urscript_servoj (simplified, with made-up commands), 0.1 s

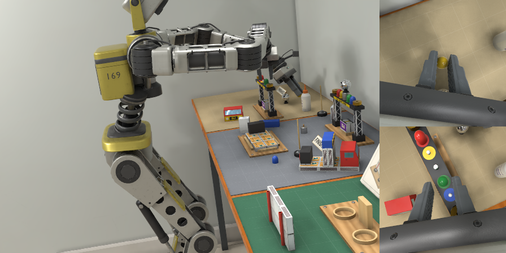R joints 85 11 -82 84 -95 66 -1, 478 109 154, 14 49 -86, 96 -28 -1, 29. L joints 87 40 -108 70 -79 36 -10, 632 211 44, 46 -34 -82, -59 -81 0, 17. Torso joints 378. Base. Camera 73 -1685 542, 5 96 -29, 99 -9 -14
right: servoj([1.4758, 0.1959, -1.4323, 1.4731, -1.6551, 1.1455, -0.0260])
right: rq_move(187)
left: servoj([1.5152, 0.6958, -1.8793, 1.2224, -1.3853, 0.6301, -0.1742])
left: rq_move(216)
set_torso([0.378])
set_base([0.000, 0.000, 0.0000])

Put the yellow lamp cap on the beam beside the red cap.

right: servoj([1.4931, 0.3149, -1.4213, 1.6200, -1.6689, 1.1647, 0.0729])
right: rq_move(161)
left: servoj([1.5471, 0.7395, -1.7889, 1.2370, -1.2703, 0.7707, -0.4152])
left: rq_move(222)
set_base([0.000, 0.000, -0.0004])
